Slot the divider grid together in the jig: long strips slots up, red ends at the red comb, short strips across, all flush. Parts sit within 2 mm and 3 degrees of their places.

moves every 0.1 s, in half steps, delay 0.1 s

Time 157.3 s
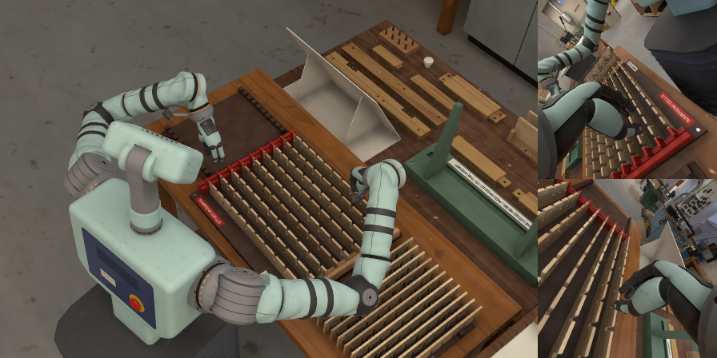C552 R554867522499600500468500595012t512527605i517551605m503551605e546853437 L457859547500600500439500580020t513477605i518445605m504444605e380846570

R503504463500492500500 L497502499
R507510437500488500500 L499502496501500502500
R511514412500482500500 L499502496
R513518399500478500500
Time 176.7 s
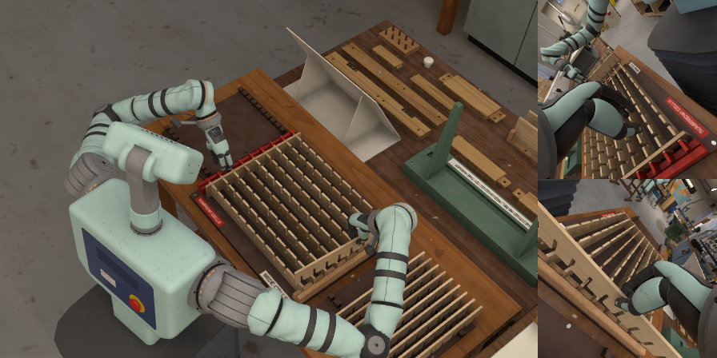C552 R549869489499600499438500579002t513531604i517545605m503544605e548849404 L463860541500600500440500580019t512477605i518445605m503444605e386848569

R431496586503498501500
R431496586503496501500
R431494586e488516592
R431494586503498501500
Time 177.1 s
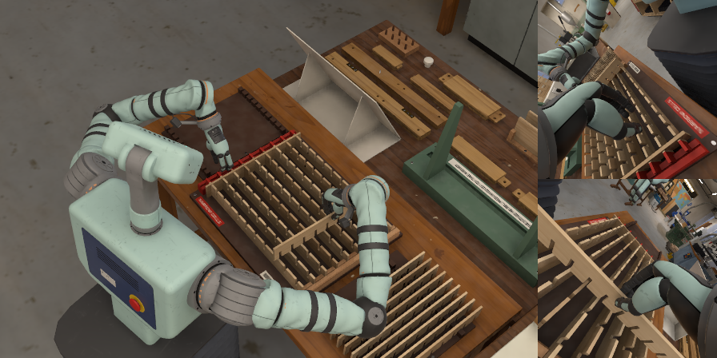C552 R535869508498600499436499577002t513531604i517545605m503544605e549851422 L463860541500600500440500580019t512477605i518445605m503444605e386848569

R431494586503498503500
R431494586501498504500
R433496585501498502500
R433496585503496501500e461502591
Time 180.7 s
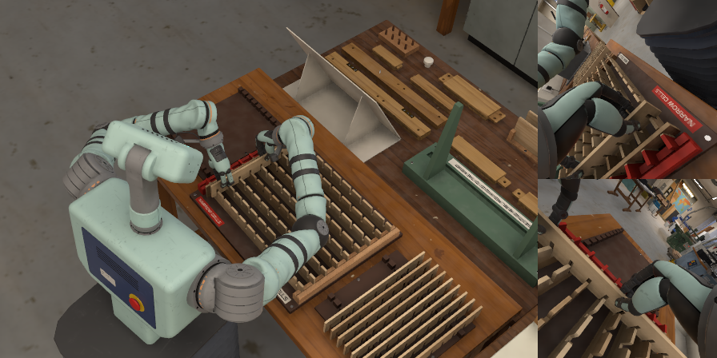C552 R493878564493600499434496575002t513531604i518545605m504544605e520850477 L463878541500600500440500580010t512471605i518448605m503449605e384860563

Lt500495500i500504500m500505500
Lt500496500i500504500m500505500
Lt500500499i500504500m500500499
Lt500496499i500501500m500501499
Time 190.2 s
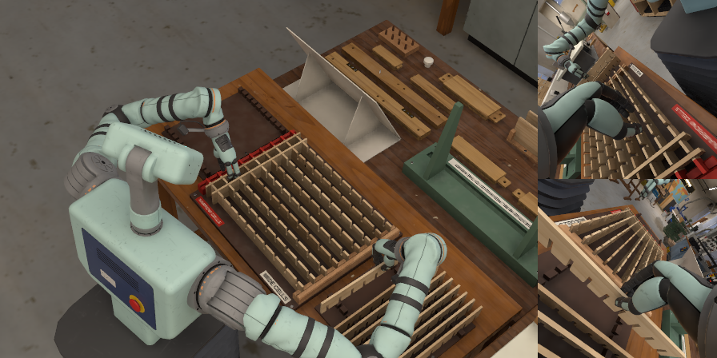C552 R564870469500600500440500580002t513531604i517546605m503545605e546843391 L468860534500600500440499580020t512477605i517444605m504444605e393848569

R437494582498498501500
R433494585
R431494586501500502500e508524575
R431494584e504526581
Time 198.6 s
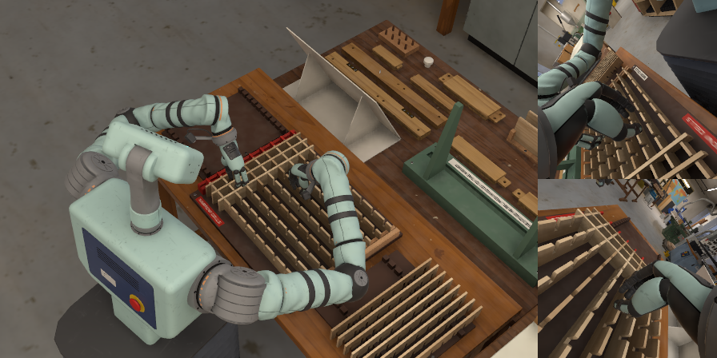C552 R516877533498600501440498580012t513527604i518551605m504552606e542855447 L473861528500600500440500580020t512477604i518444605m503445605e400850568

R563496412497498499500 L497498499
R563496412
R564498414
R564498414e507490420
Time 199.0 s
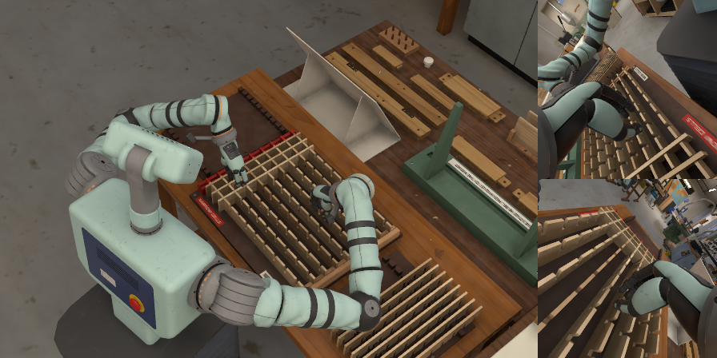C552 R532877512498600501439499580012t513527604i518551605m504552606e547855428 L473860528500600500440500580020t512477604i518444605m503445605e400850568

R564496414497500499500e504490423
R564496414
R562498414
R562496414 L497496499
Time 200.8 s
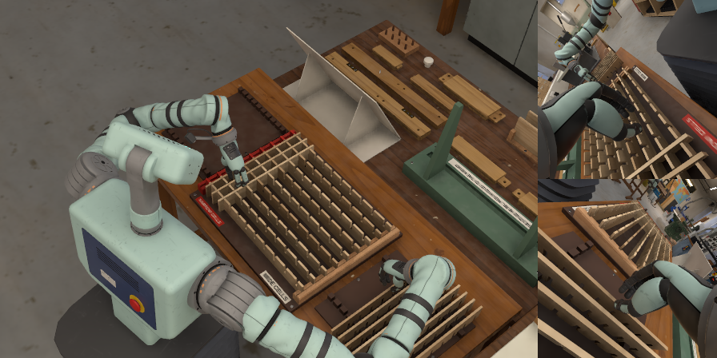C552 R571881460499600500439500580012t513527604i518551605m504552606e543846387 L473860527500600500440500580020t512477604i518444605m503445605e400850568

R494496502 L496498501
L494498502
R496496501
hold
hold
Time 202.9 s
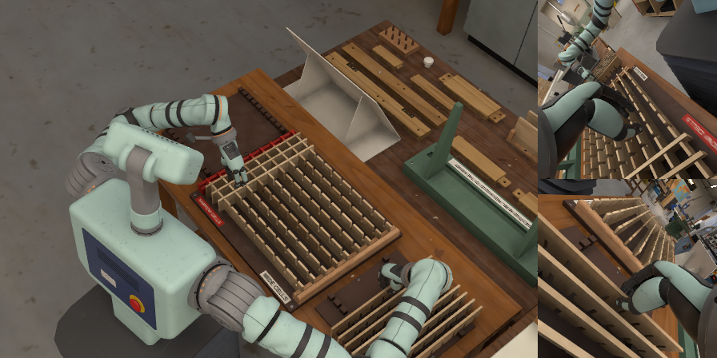C552 R570886460500600499440501580002t513532604i518546605m504546605e542849387 L473860528500600500440500580020t512477604i518444605m503445605e400850568

R498436501
R498438501
R496450499
R496468499
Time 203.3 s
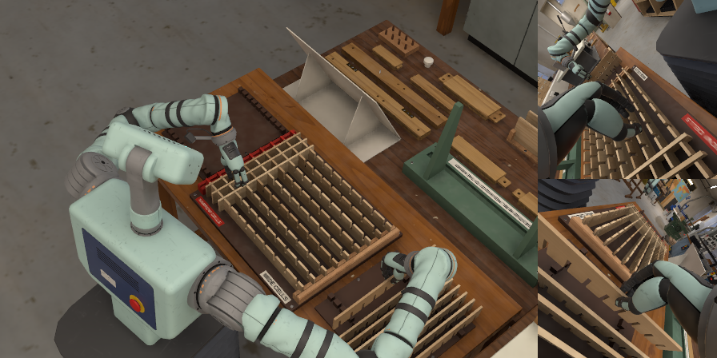C552 R570872460501600499440501580002t513532604i518546605m504546605e545841386 L473860528500600500440500580020t512477604i518444605m503445605e400850568

R497482499
hold
hold
hold
R486496515 L498496501
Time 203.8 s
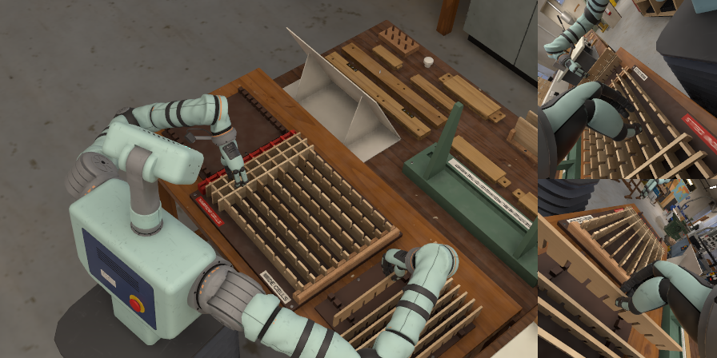C552 R570870460500600499440501580002t513532604i518546605m504546605e545838386 L473860528500600500440500580020t512477604i518444605m503445605e400850568

R473496532 L498496501502502499500
R457496554
R444496571e512524542 L496496499
R436494580501502502500e513528553
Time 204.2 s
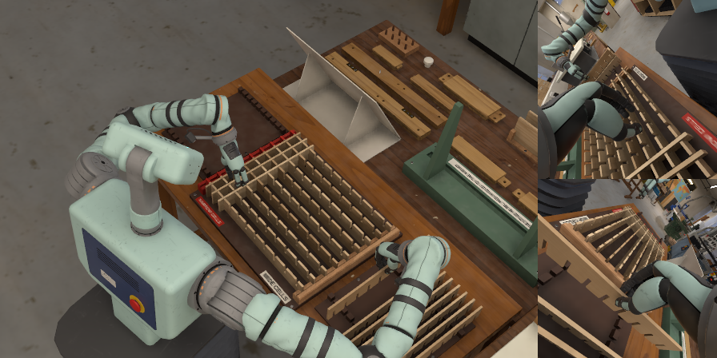C552 R565870467500600499440501580002t512532604i518546605m504546605e546839389 L473860528500600501440499580020t512477604i518444605m503445605e400849568

R433494583
R433494583
R433494585
R433496585
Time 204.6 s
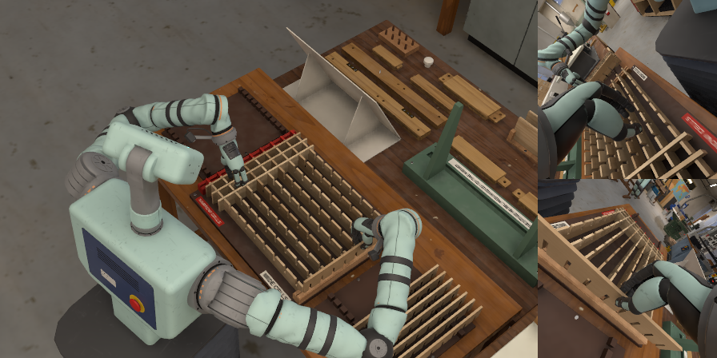C552 R553870483499600499441501581002t512532604i518546605m504546605e549844401 L473860528500600501440499580020t512477604i518444605m503445605e400849568

R433496583501500502500
R433494583e498520585
R433494585
R433494585t502511496i499494498m500496499
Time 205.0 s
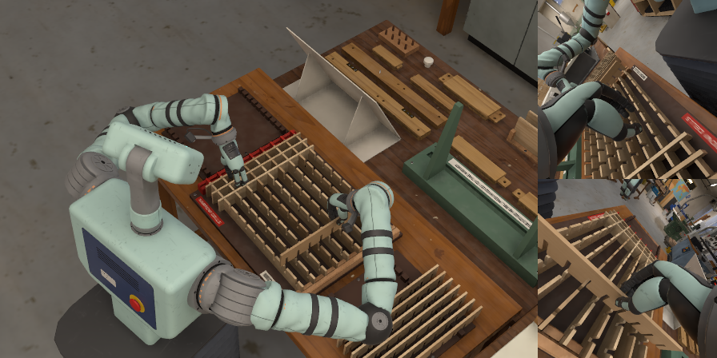C552 R538869504499600498441501580002t513532604i518546605m504546605e551847418 L473860528500600501440499580020t512477604i518444605m503445605e400849568

R433496583
R433496583501502502500
R433496583
R433496583e464506590
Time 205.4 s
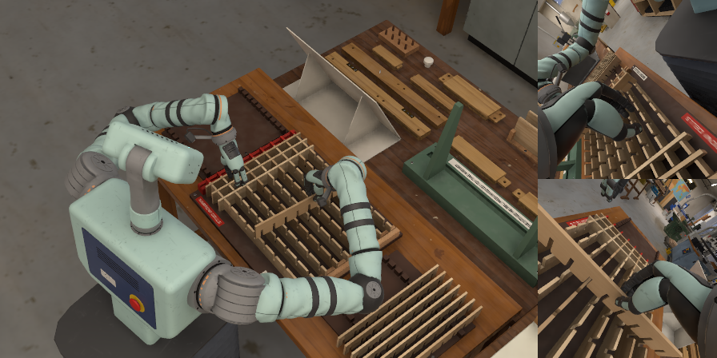C552 R524869523498600498441501581002t513532604i518546605m503546606e548848438 L473860528500600501440500580020t512477604i518444605m503445605e400849568

R435496583e458506590 L499498498
R436496580503500501500 L499502498
R438498575 L499506498
R454504557 L497512499
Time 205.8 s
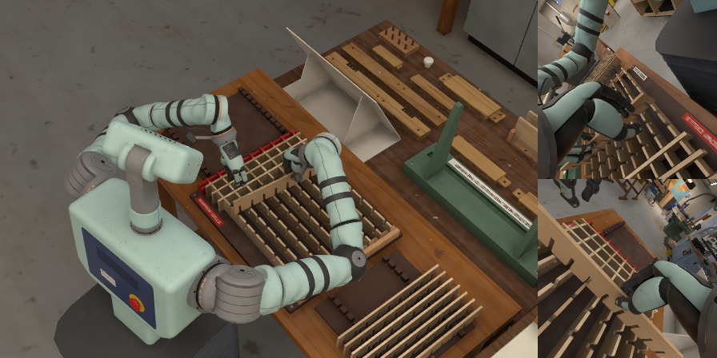C552 R511869539497600497441501581002t513532604i518547605m503546606e540848457 L473860528500600500440500580020t512477604i518444605m503445605e400849568

R470510537 L497518499
R485512518 L499516496
R495510504 L501512496
R499506496
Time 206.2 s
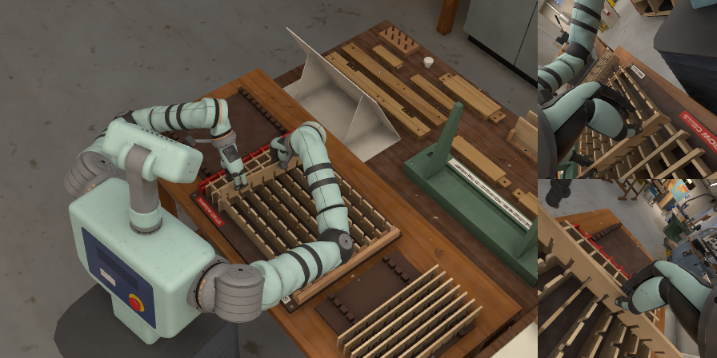C552 R502871551497600498441500581002t513532604i518547605m503546606e534848466 L472864528500600500440500580020t512477604i518444605m503445605e399852567

hold
hold
hold
hold
Rt500510496i499492497
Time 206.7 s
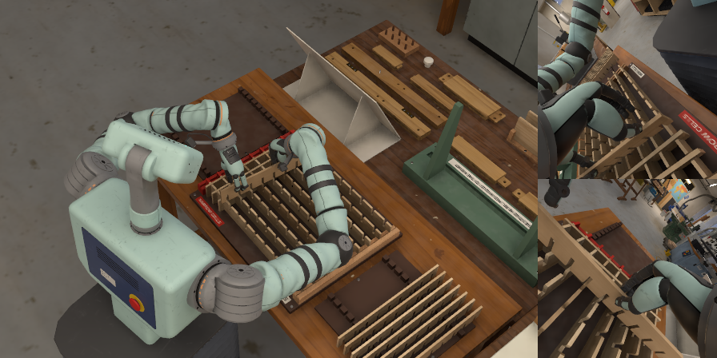C552 R502872551497600499441500581002t513532604i518547605m503546606e534849465 L473865528500600500440500580020t512477604i518444605m503445605e399853567

R501496496 L501496496
hold
L501498497
R501498497
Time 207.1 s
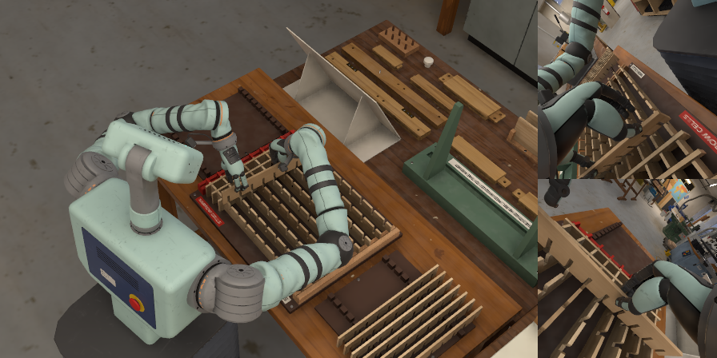C552 R502872550497600499441499581002t513532604i518546605m503546606e534849465 L473865528500600500440500580020t512477604i518444605m503445605e399853567

hold
L499500496
R499496496503498501500 L499516496
R501496496507494502500 L499532496
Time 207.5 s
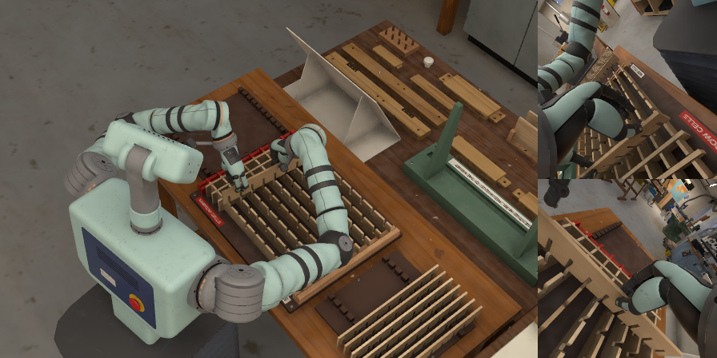C552 R503873551497600499441499581002t513532604i518546605m503546606e534849465 L473866528500600500440500580020t512477604i518444605m503445605e399853567

R501500496509492501500 L499530498e495532485
R501504496509494501500 L499520498e496524489
R501514496 L499512498
R499522496 L499510498500500500500
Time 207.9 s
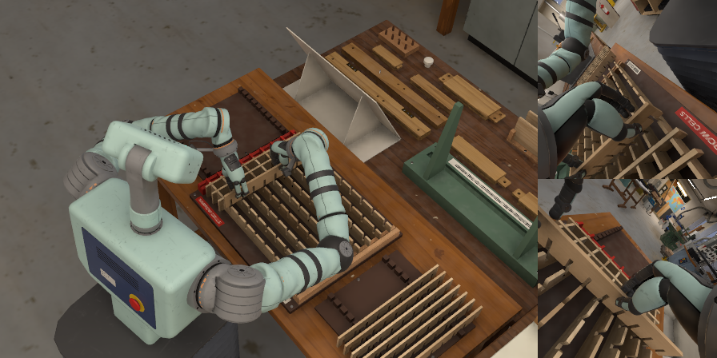C552 R503874550496600504437494578002t513532604i518546605m503546606e534852463 L473872528500600500440500580020t512477604i518444605m503445605e398858564

R499522498 L499520498
R499518498 L499530496t500498500i500503500m500502500
L499522496t500495500i500505500m500504500
L499508498i500505500
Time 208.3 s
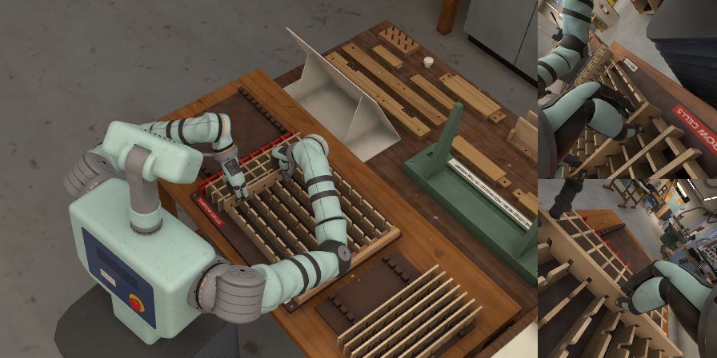C552 R503879550496600504437494578002t513532604i518546605m503546606e533855462 L473878527500600500440500580018t513476604i518445605m503446605e396862563

L499500498t500496500i500505500m500504500
Lt500496500i500505500m500504500
L499498498i500505500m500504500
Lt500496500i500506499m500504500
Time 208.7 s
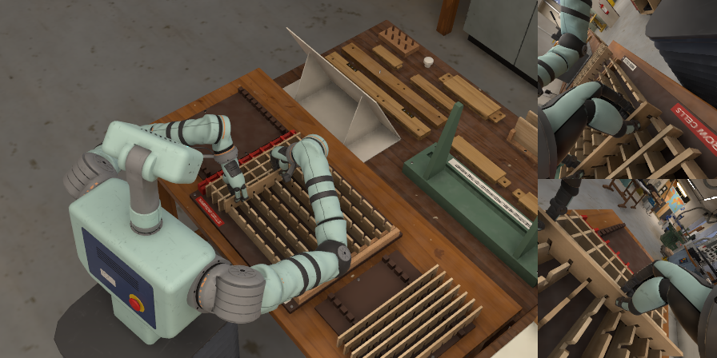C552 R503879550496600504437494578002t513532604i518546605m503546606e533855462 L473878528500600500440500580007t513471604i518452606m503451605e396863562

Lt500496500i500506499m500504500
Lt500501500i500501500m500504500
Lm500505500
Lt500495499i499503499m500500499
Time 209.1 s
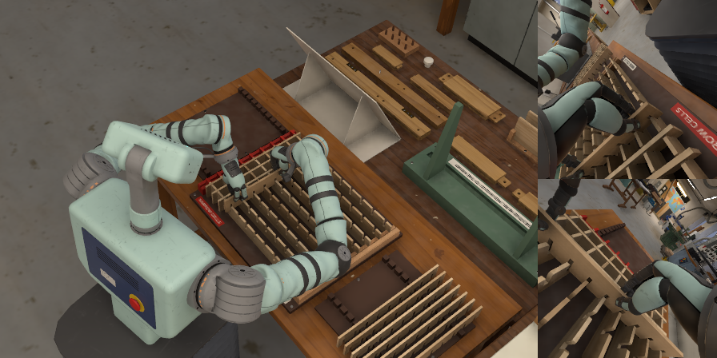C552 R503879550496600504437494578002t513532604i518546605m503546606e533855462 L473879528500600500440500580004t513471605i518454606m503454605e396863562

Lt501489497i499506498m500500499
Lt501485495i499507497m500501498
Lt501488496
Li500508497m501504499
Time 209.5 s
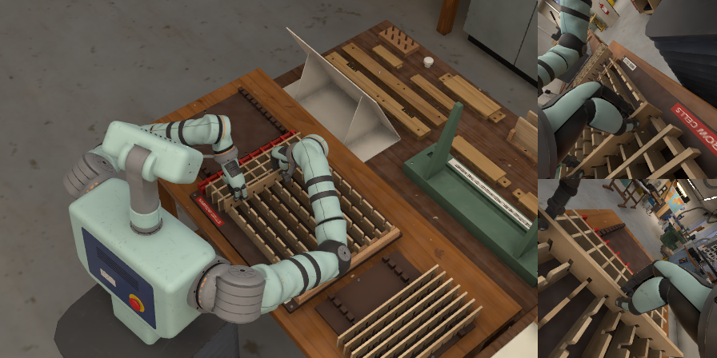C552 R503879550496600505437494578002t513532604i518546605m503546606e533855462 L473879528500600500440500580002t513469604i517455605m503454605e396863562

R499498498
R499500498500498500500 L499498496500498500500
L499500496
R497500497 L499502496
R497502497500498500500 L499502496500498500500
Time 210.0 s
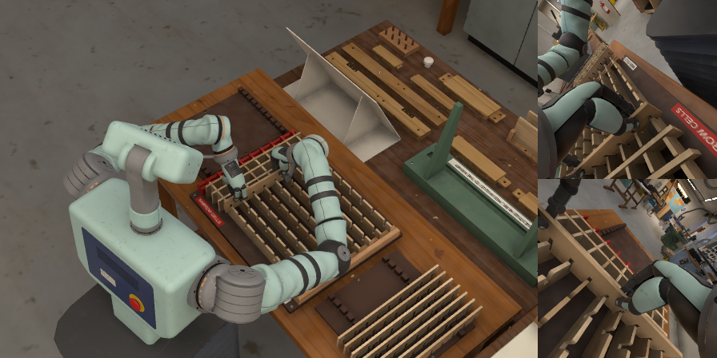C552 R503879550496600504437494577002t513532604i518546605m503546606e533855462 L473879528500600500439500580002t513469604i518455605m504454605e396863562

R499506498 L499506496
R499510498t500510497 L499510498
R499516498 L499516498
R499520498 L499520496
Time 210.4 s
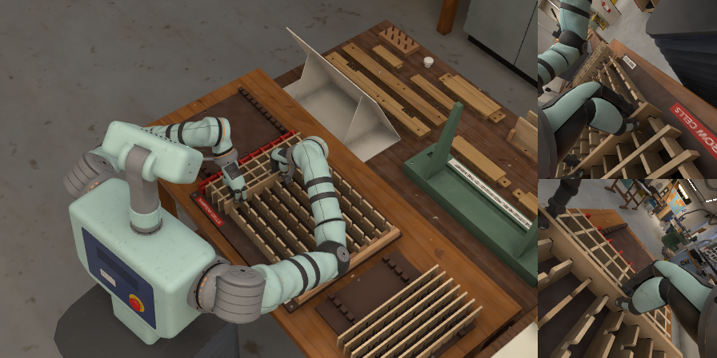C552 R503881550496600504436494577002t513532604i518546605m503546606e532856462 L473881527500600500439500579002t513469604i518455605m504454605e395864561

R499522496 L499524496
R499522496 L499522498e497522484
R499512498 L499512498
R499502498
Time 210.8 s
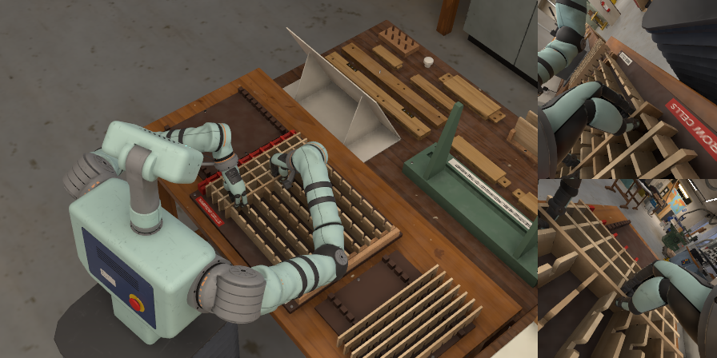C552 R503887550495600504436494577002t512532604i518546605m503546606e531859461 L473886527500600500439500579002t513469604i518455605m504454605e394868558

hold
hold
R499500498t500505499i500496499m500498499 L499500498t501494499i499504499m500502499
R499502498t499500500i500500501m500499500 Lt499500500i500500501m500500501
Rt500499500i500501500m500501500 Lt500501500i500499500m500499500
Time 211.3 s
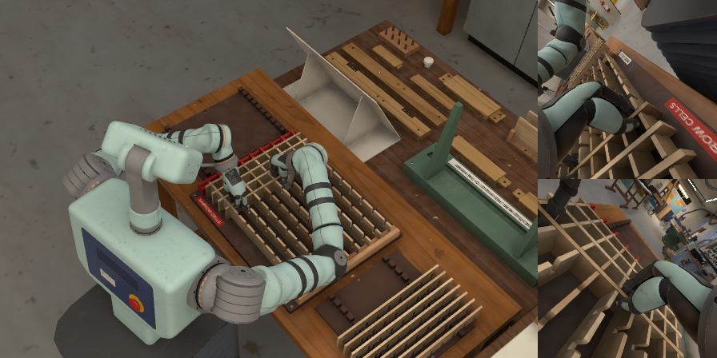C552 R502887550496600504436494577002t512531604i518546605m503546606e531859461 L473887527500600500439500579002t513469605i518455606m504455605e394869558

R499498498t500499500i500502500m500502500 Lt500501499i500498499m500498499
R499488498t500498500i500502499m500503500 L499490498t500502500i500496500m500498500
R501478496t500497500i500503500m500503500 L499478498t500498500i500501499m500501500
R502464493i500503500m500503500 L501460496t500503500i500497499m500496500
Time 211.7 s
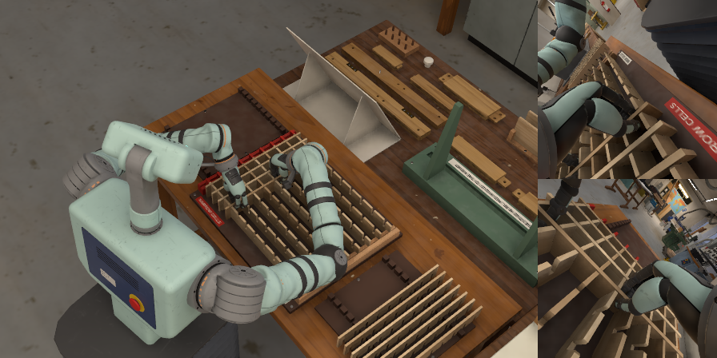C552 R503886550496600504436494577007t512529605i518548605m503548606e531859461 L473886527500600500439500579007t512472605i518452606m504452606e394868558

R506456487m500503500 L502444493t500506500i500492499m500492500
R520460470 L508430487500502500500t500506500
R536470450500502500500i500501500 L515422476e543454522
R550484433t501500500 L520424470e547456516
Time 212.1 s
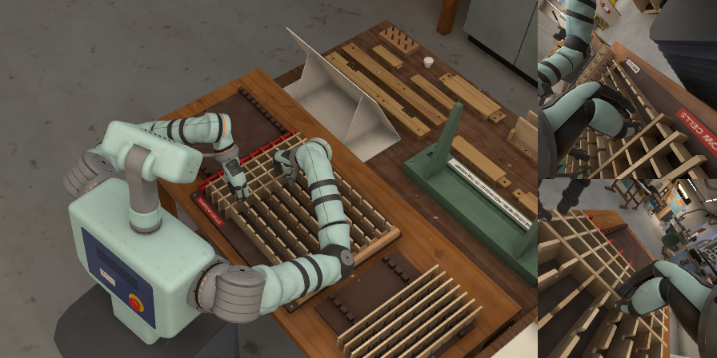C552 R505879547496600504436494577012t512527605i518551606m503551606e535855459 L474875526500600500439500579017t512476605i518447605m504446606e398861563

R558492420498500501500 L520432470500502500500
R562496414497500499500e532504424 L514452479
R562498414e529504421 L507472489
R563496416497502499500e526498420 L501488496
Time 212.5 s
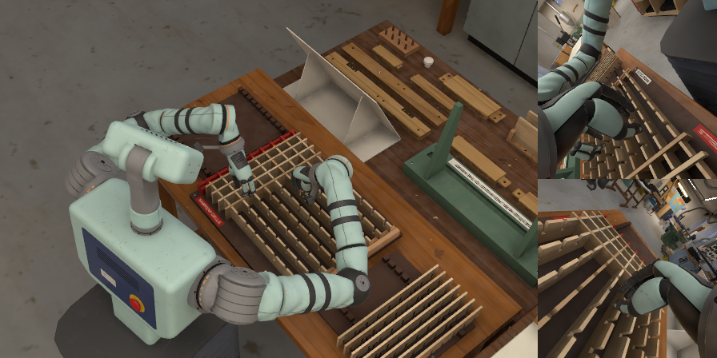C552 R519877529497600504437495577012t513527605i518551606m503552606e543856444 L478861520500600500440500580020t512477605i518444605m504445606e407851566

R563496416 L499494498
R563496416
R562498414496500499500
R562498414
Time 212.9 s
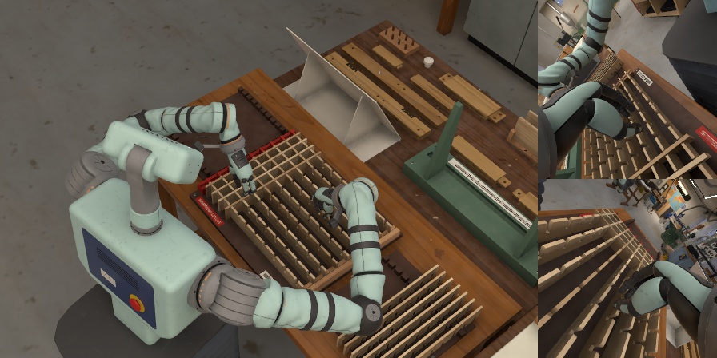C552 R531877513497600504438495578012t513527605i518551606m503552606e548854425 L478860520500600500440500580020t512477605i518444605m504445606e408850566

R563496416497502499500
R563496416e498484429
R562498414e495484434
R560498415497500499500e494480439
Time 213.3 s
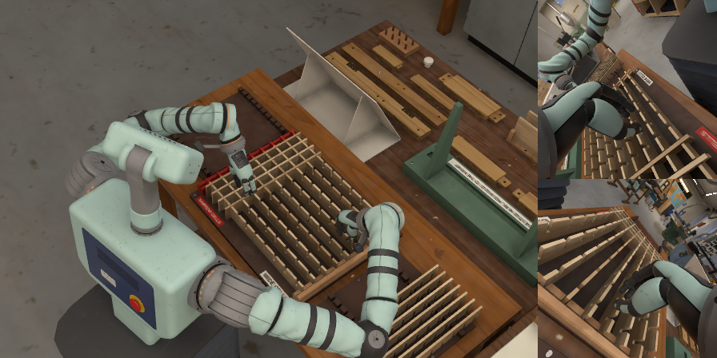C552 R545876494498600503439497579012t513527605i518551606m503552606e548850407 L479860520500600500440500580020t512477605i518444605m504445606e408850566

R561496417497502499500e492478444
R563496416497502499500
R563498416
R561498417497500499500
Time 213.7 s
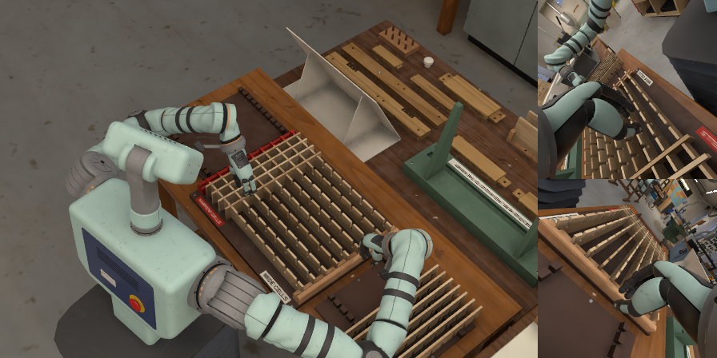C552 R561876474499600502439498579012t513527605i518551606m503552606e546846393 L479860520500600500440500580020t512477605i518444605m504445606e408850566

R558500420497502497500
R548508434
R536516450
R520520470497500499500
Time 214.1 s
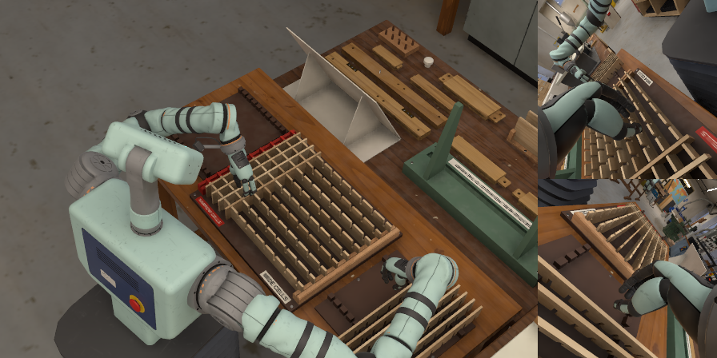C552 R573878458500600501440499580012t513527605i518551606m503552606e544841385 L479860520500600500440500580020t512477605i518444605m504445606e408850566

R506518487
R501508496
R497500499
hold
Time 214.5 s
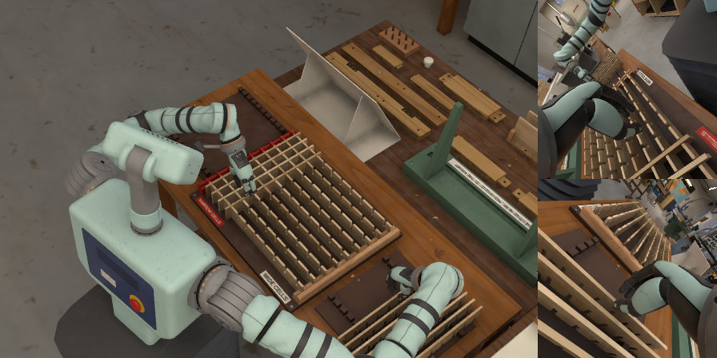C552 R575882455500600500440500580012t513527605i518551606m503552606e543843384 L479860520500600500440500580020t512477605i518444605m504445606e408850566

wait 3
R496496501 L496498501
L494498502
R496496501
hold
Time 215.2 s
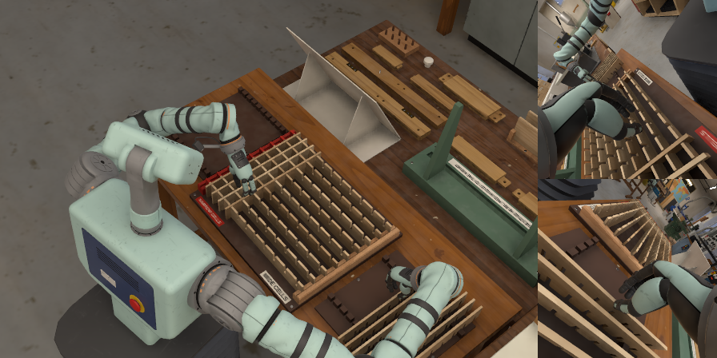C552 R575882456500600500440500580012t513527605i518551606m503552606e543843384 L478860520500600500440500580020t512477605i518444605m504445606e408850566

hold
R496510499
R495524497
R495526497
R497520499t500503500i500496500m500496500
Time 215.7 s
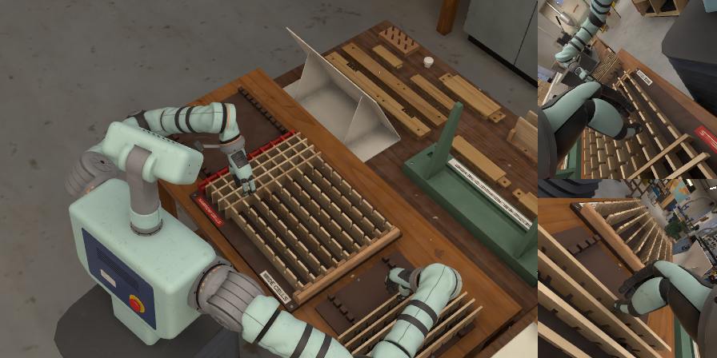C552 R574885456500600500440500580012t513527605i518551606m503552606e543844384 L478860520500600500440500580020t512477605i518444605m504445606e408850566

R497512499t500506500i500494500m500494500
R496506499i500494500m500494500
Rt500505500i500493500m500493500
R498498501t500503499i500497499m500498499
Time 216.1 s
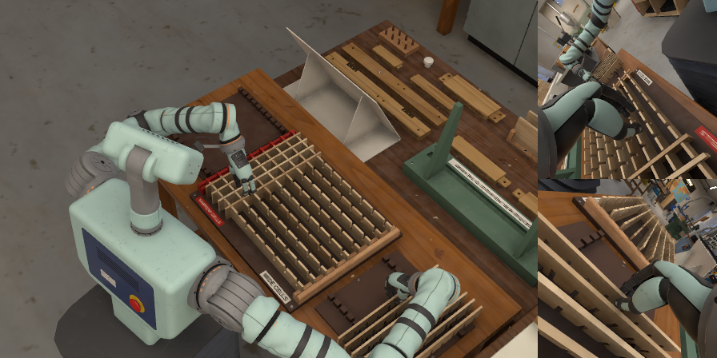C552 R574888455500600500440500580004t513531605i518547606m503547606e542847385 L478860520500600500440500580020t512477605i518444605m504445606e408850566

Rt501508497i499496498m500498498
Rt501513495i499494497m501498497
Rm501497498
R497494499t501511496m500496498
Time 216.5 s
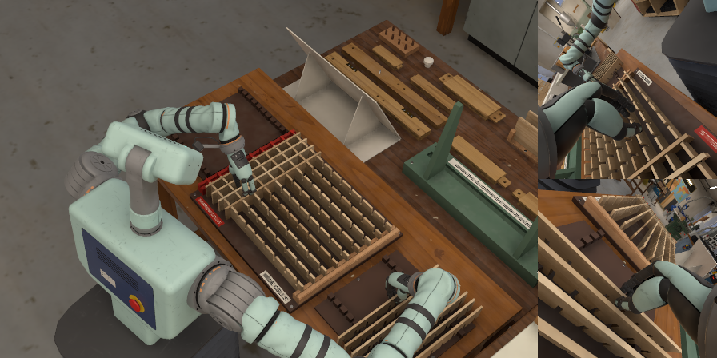C552 R574889456500600500440500580002t513531605i518546606m503546606e542847385 L478860520500600500440500580020t512477605i518444605m504445606e408850566

R496486499i500493497
R496474499
R497456499
R498440501
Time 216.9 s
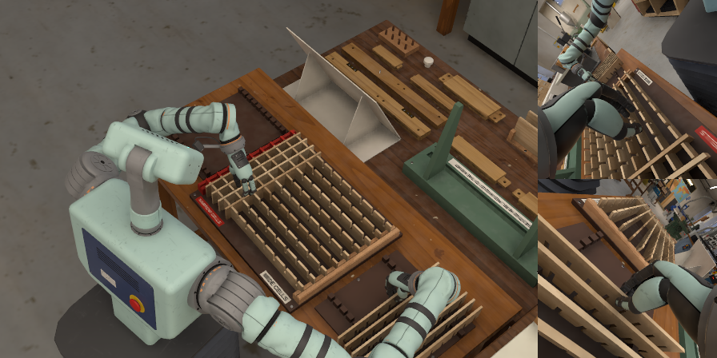C552 R574887455500600500440500580002t513532604i518546606m503546605e542845384 L478860520500600500440500580020t512477605i518444605m504445606e408850566

R496436501
R496438499
R497450499
R497468499
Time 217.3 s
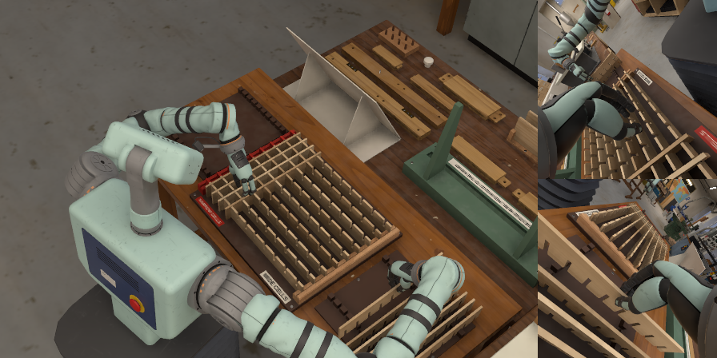C552 R574875456500600500440500580002t513532604i518546605m503546605e544837383 L478860520500600500440500580020t512477605i518444605m504445606e408850566

R497484499
R498492501
hold
R496496499
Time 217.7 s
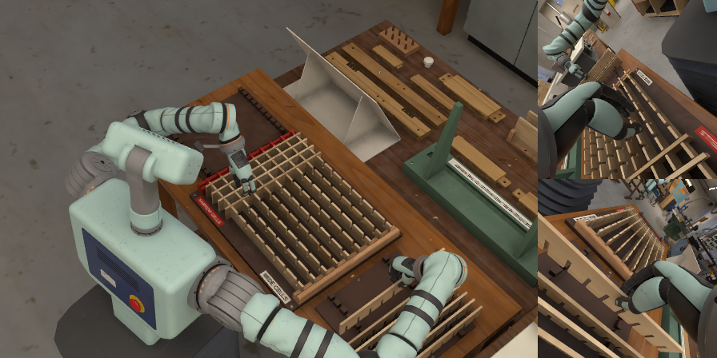C552 R574870455500600500440500580002t513532604i518546605m503546605e544835383 L478860520500600500440500580020t512477605i518444605m504445606e408850566

hold
R494496502
R486496515
R474496530e506516517
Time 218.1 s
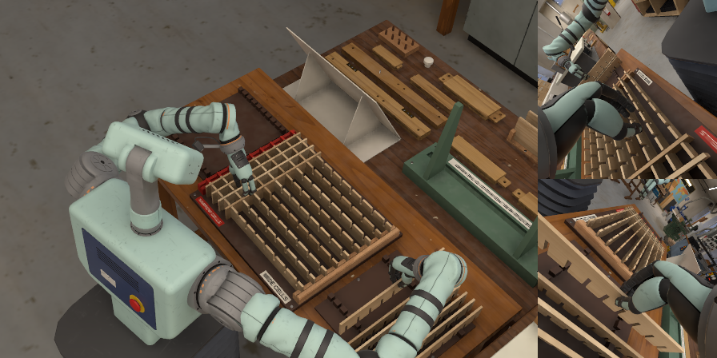C552 R574870455500600500440500580002t513532604i518546605m503546605e544835383 L478860520500600500440500580020t512477605i518444605m504445606e408850566

R458496552501500502500
R445494569
R437494578499500503500
R434496581
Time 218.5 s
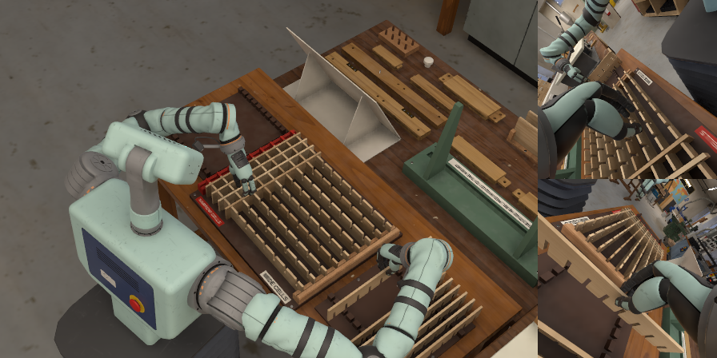C552 R568870464499600500440499580002t513532604i518546605m503546605e546838388 L478860520500600500440500580020t512477605i518444605m504445606e408850566

R435496583
R435494583503500501500
R435494583
R435494583501500502500
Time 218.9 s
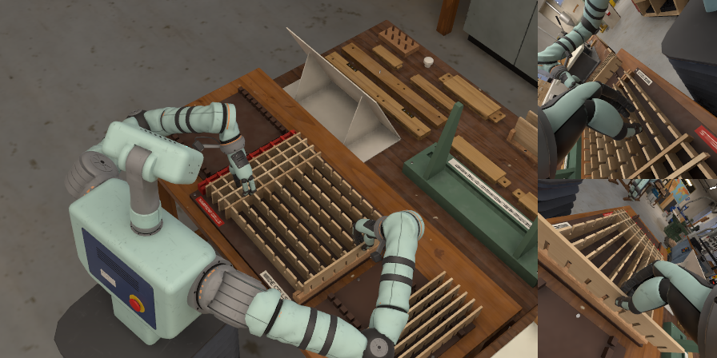C552 R552870484498600499440500580002t513532604i518546605m503546605e549842400 L478860520500600500440500580020t512477605i518444605m504445606e408850566

R435496583e505526578
R435496583503500501500
R435494583503500503500
R435494583
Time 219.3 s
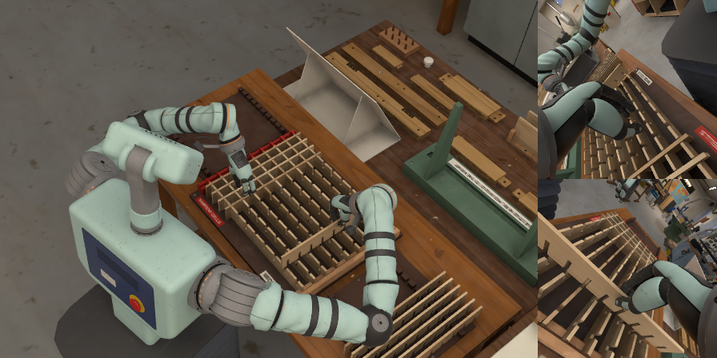C552 R539869503497600499439499580002t513532604i518546605m503546605e551846417 L478860520500600500440500580020t512477605i518444605m504445606e408850566

R434496581501502502500
R434496581
R435496583
R435496583503500501500e469508590
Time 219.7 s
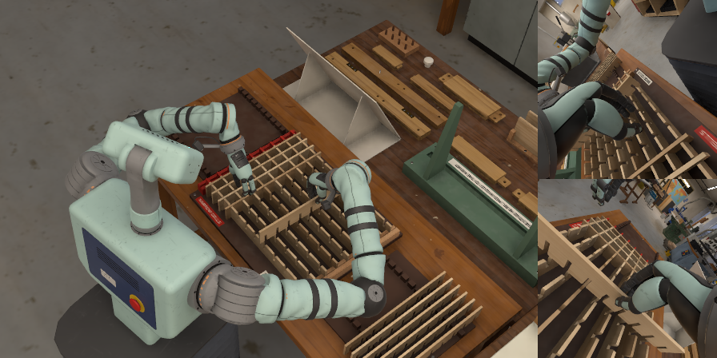C552 R527869519496600499440498580002t513532604i518546605m503546605e549847435 L478860520500600500440500580020t512477605i518444605m504445606e408850566

R436496580e463508586 L497500499
R442498572501500502500 L497506499
R455506555 L497514499
R470512535 L499520496
